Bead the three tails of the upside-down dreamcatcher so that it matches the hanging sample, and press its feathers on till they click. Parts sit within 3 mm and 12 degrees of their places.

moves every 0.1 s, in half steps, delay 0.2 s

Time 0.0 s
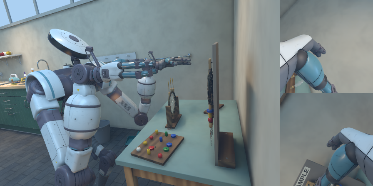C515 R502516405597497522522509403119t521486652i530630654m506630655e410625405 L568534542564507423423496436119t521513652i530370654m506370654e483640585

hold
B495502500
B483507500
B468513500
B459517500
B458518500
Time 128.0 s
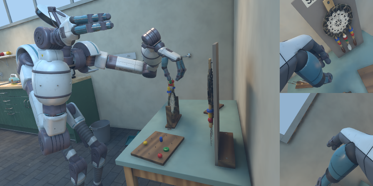C515 R475478398599497514514509401119t521486652i530630654m506630655e389589426 L538547477500600500413500548027t521465653i534418654m509418655e514546592

L460574422
L460574423498504500500
L458576424498504500500e480534447
L460574423500504498500
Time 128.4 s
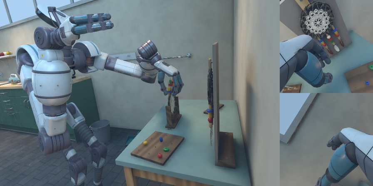C515 R475478398599497514514509401119t521486652i530630654m506630655e390589426 L530563461500600501414499551027t521465653i534418654m509418655e511555580

L460574423500504498500
L458574424498506500500
L458574424498506500500
L460572423e471526443
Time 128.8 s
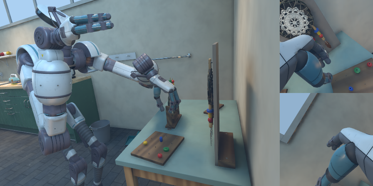C515 R475478398599497514514509401119t521486652i530630654m506630655e390589426 L521578445500600501416500554027t521465653i534418654m509418655e506562568

L460572423500504498500e471522443
L463568429e470522448
L472556445498504500500
L482536463
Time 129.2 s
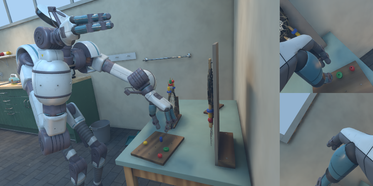C515 R475478398599497514514509401119t521486652i530630654m506630655e390589426 L513593429500600501418500557027t521465653i534418654m509418655e500568556

L492516484
hold
hold
hold
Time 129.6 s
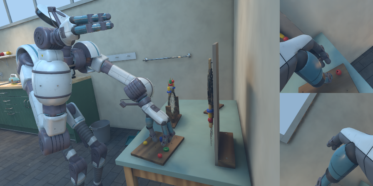C515 R475478398599497514514509401119t521486652i530630654m506630655e389589426 L508602420500600500419499558027t521465653i534418654m509418655e496571549

L499512494
L496526491
L490542486
L488548485
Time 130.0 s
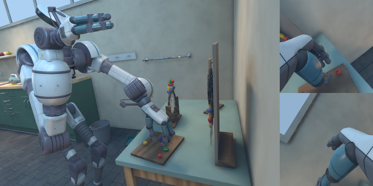C515 R475478398599497514514509401119t521486652i530630654m506630655e389589426 L508602420500600500419500558027t521465653i534418654m509418655e496571549

L491548488
L496538493500500498500e494508500
L498530499
L500526500
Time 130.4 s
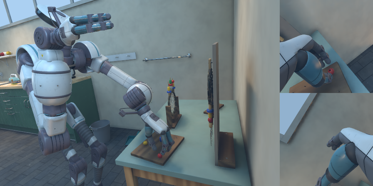C515 R475478398599497514514509401119t521486652i530630654m506630655e389589426 L506612417500600500418500558027t521465653i534418654m509418655e492575548

L500516500
hold
hold
hold
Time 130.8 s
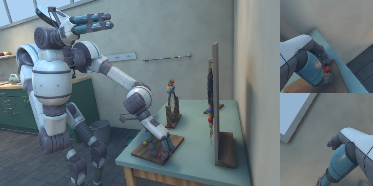C515 R475478398599497514514509401119t521486652i530630654m506630655e389589426 L506617417500600500419500558027t521465653i534418654m509418655e492576548

hold
L500502500
L500504500
L500504500
L500504500t501499500i500501500m500502500
Lt500496500i500504500m500505500
Lm500505500
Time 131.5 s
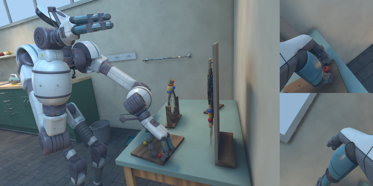C515 R475478398599497514514509401119t521486652i530630654m506630655e389589426 L506617417500600500419500558027t521465653i534418654m509418655e491576548

L500504500i500504500m500505500
Lt501496500i500504500m500505500
Lt501496500i500504500m500505500
Lt501495500i500505500m500502500
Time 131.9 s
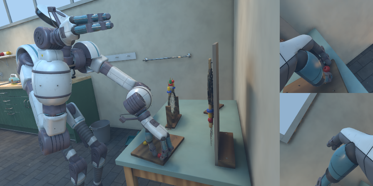C515 R475478398599497514514509401119t521486652i530630654m506630655e389589426 L506617417500600500419500558020t521463653i534423654m509424655e491576548

Lt501495500i500505500m500500499
L500504500t500494500i500501500
Lt500498500i500501500m500501500
Lt501495498i499502499m500504499
